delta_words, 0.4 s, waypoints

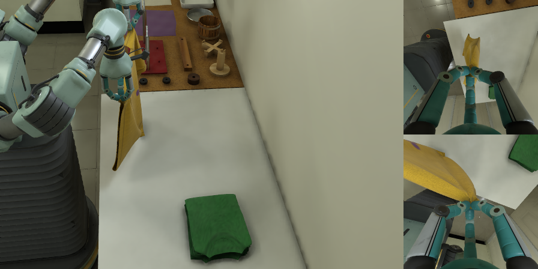R -186 836 977, 4 100 0, 1 0 -100, 2, tips 0 -9 146, 7 5 146, -8 2 147. L -192 792 1294, 4 100 1, 86 -4 51, 1, tips 0 7 147, 7 -5 148, -8 -6 146. Base. Camera 1995, 5 71 70, 100 -6 0

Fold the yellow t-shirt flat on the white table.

R right 46 down 45 near 3 ccw 1 tipright 2 open 46t500533475i462477459m540479458 L right 44 down 41 near 3 ccw 1 tipright 2 open 51t500465472i458525454m538523460 B500500500
